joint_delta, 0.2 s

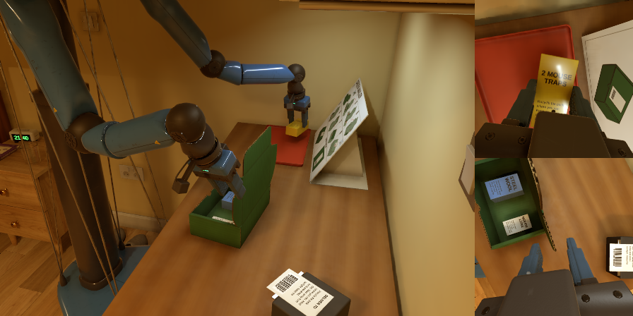R joints 6 18 95 28 -102 -82, 576 -167 212, 20 44 -87, 98 -13 16, 38. L joints 38 30 57 -10 -76 44, 508 599 81, 5 25 -97, 99 -16 0, 50. Torso joints 753. Base. Camera 899 -816 679, -38 80 -47, 90 43 0

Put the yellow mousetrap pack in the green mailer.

L451430655496410519494 B500500500
